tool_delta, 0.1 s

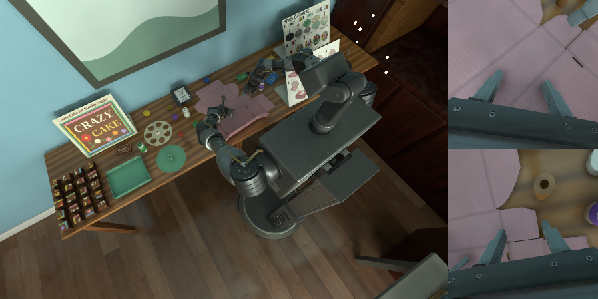R 91 1171 950, -24 95 19, 80 8 60, 62. L -43 1196 833, 21 77 60, 94 0 -33, 70. Base. Camera 1219, -5 91 41, 100 6 0

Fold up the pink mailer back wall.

R500501500500500500500 L500500500 B500500500
